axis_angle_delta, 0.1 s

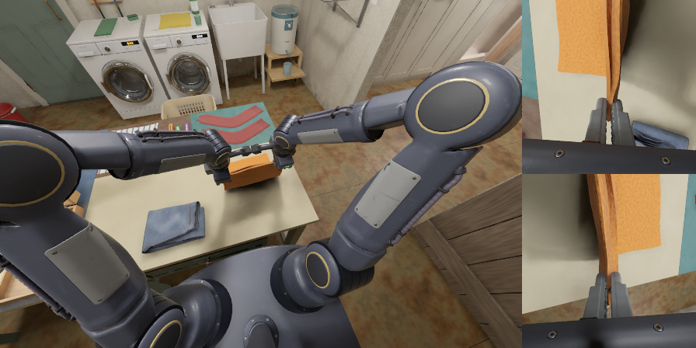R 441 -197 998, 30 0 -95, 95 0 30, 4. L 441 5 999, 30 0 -95, -95 0 -30, 5. Base. Head -16 56. Camera 41 -21 1556, 54 -16 -83, -28 -96 0

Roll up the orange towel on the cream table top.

right position: -2.4 -0.2 -2.3; rotation: -0.13 0.97 -0.21 1.1; gripper: 0.0
left position: -2.4 0.2 -2.3; rotation: 0.29 0.83 0.47 1.2; gripper: 0.3
base: 0.0 0.0 0.0
